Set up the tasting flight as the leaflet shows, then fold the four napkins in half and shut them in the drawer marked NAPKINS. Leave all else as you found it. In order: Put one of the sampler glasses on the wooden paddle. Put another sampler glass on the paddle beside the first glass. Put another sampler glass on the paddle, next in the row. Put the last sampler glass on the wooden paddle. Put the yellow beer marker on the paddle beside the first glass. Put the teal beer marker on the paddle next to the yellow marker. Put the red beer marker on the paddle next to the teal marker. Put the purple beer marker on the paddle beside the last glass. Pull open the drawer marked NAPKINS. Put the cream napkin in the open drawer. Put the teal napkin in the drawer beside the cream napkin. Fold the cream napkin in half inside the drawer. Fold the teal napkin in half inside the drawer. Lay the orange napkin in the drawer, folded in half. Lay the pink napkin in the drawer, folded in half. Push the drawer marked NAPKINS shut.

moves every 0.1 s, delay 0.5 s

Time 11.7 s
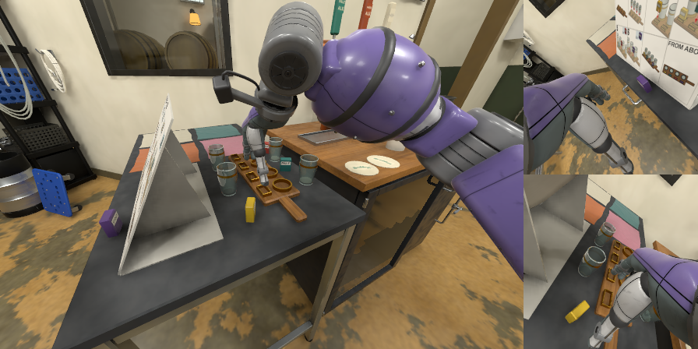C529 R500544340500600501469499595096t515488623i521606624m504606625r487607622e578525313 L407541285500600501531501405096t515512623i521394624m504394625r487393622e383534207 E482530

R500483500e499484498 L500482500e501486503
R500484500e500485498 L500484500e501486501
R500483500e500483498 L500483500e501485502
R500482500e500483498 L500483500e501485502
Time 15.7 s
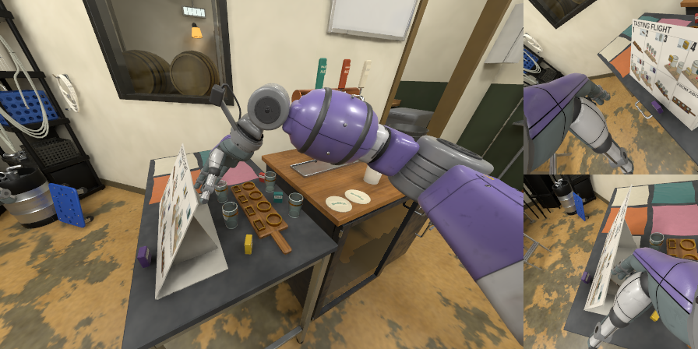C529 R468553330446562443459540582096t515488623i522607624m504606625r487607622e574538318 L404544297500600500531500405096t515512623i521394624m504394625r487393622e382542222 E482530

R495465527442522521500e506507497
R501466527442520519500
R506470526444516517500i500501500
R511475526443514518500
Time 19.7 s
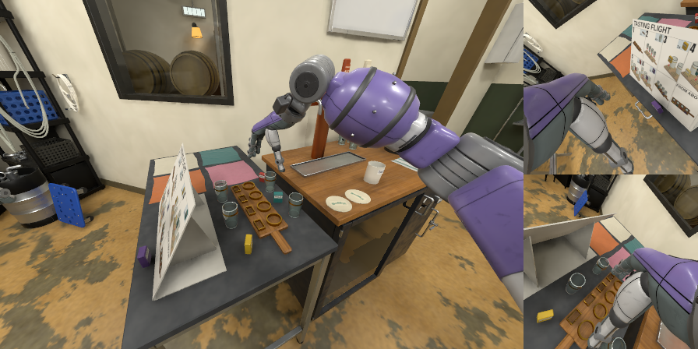C529 R506552363500600500431500573096t515488623i521606624m504606625r487607622e584534314 L404544297500600500531500405096t515512623i521394624m504394625r487393622e382542222 E482530

R501501502499500500500 B523482518
B531476524
B537471529
B542468533
B545466536
B545466536
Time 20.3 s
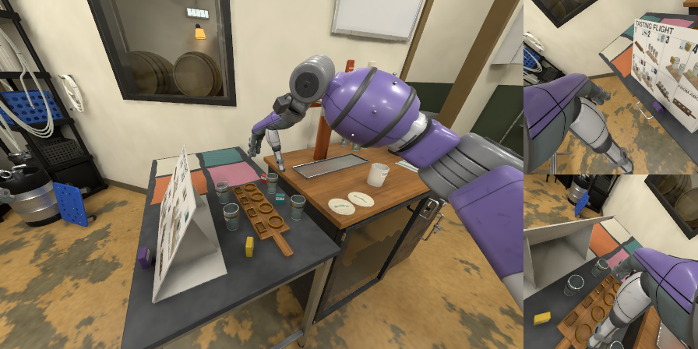C529 R506551363500600501431499573096t515488623i521606624m504606625r487607622e584534314 L404544297500600500531500405096t515512623i521394624m504394625r487393622e382542222 E482530

B544466535
B541468532
B537472529
B531476525
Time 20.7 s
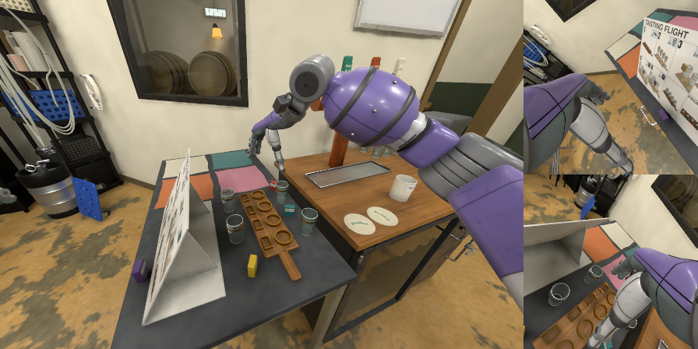C529 R506552363500600500431500573096t515488623i521606624m504606625r487607622e584534311 L404544297500600500531500405096t515512623i521394624m504394625r487393622e381542221 E482530

B523482519
B515488513
B507494506
hold
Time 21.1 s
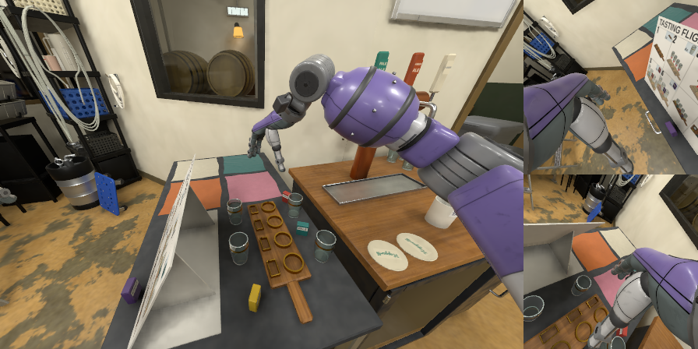C530 R506552362500600500431500573096t515488623i521606624m504606625r487607622e583534314 L404544297500600500531500405096t515512623i521394624m504394625r487393622e382542222 E482530

hold
hold
hold
hold
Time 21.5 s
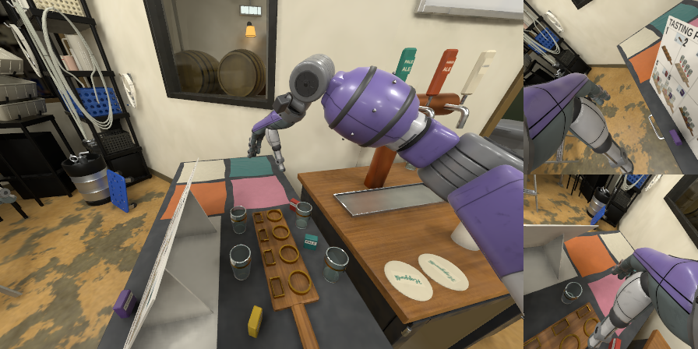C530 R506552362500600500431500573096t515488623i521606624m504606625r487607622e584534313 L404544297500600500531500405096t515512623i521394624m504394625r487393622e382542221 E482530

E500507
E498528
E495556
E492575
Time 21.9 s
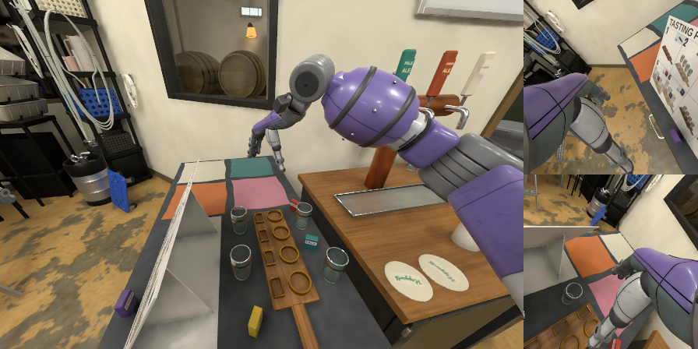C529 R506552362500600500431500573096t515488623i521606624m504606625r487607622e584534315 L404544297500600500531500405096t515512623i521394624m504394625r487393622e382542222 E482530

E492573
E495549
hold
hold
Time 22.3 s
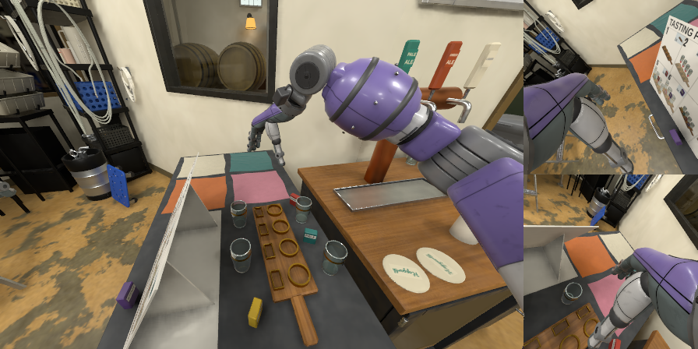C533 R505551363500600500431500573096t515488623i521606624m504606625r487607622e583533315 L403543297500600500532500405096t515512623i521394624m504394625r487393622e382541222 E482533

hold
hold
hold
hold
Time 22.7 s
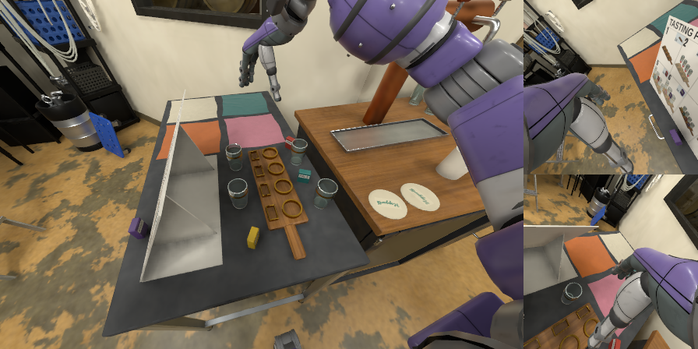C548 R502547365500600500429500571096t515488623i521606624m504606625r487607622e581529319 L402539296500600500534500406096t515512623i521394624m504394625r487393622e382537221 E480549

hold
Ri501500500r500497501
Rm501500500r500475500
Ri502500500m502500500r501445484
Ri502500500r502441458
Rr502461446
Rr502488463
Rr501498484
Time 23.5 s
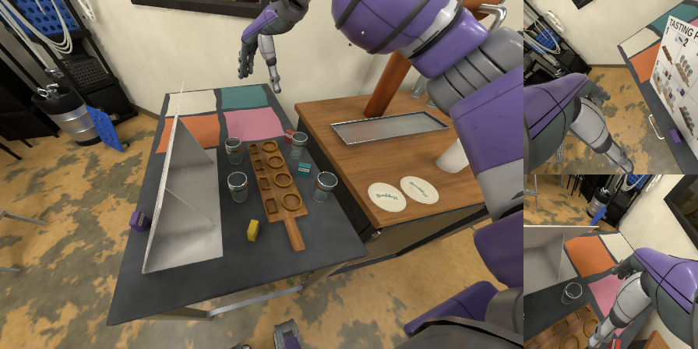C549 R502546365500600500429500571096t515488623i521606624m504606625r487605622e581528320 L402539297500600500534500406096t515512623i521394624m504394625r487393622e382536221 E480550

Rr500500495
R499501500t500503501i500497500m500497500
R496508501t500509501i500496500m500491500
R492516503t500510501i500497500m500489500
